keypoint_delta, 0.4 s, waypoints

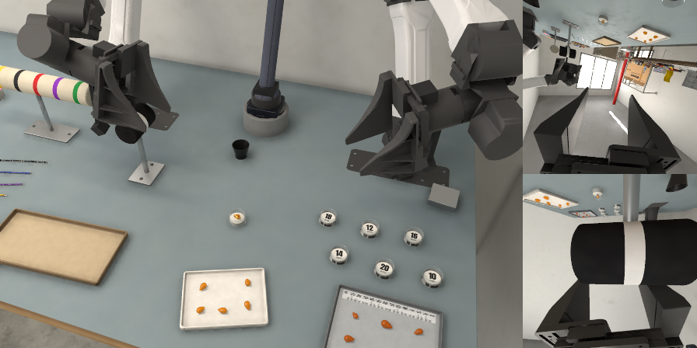R -184 467 647, 90 20 -38, 35 16 92, 75. L 151 460 539, -96 24 -16, 17 4 -98, 68. Camera 633, 0 68 73, 100 0 0

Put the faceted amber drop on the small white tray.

L435502482494545599533545528
